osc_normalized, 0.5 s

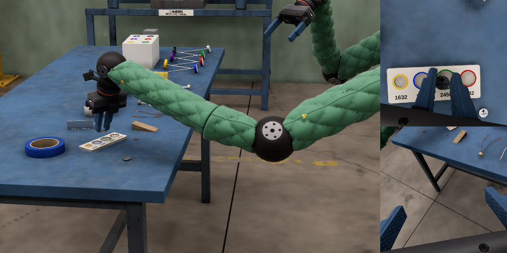R 574 -124 261, 53 59 -61, 72 -70 -4, 110. L 1058 267 48, 28 -22 -94, -63 -77 0, 19. Camera 410 1950 661, 21 -92 -33, -98 -22 -1

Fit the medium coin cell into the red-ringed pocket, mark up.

[0.002, -0.002, -0.001, 0.000, 0.000, 0.000, -1.00, -0.095, -0.214, -0.091, -0.008, -0.009, -0.026, 0.67]
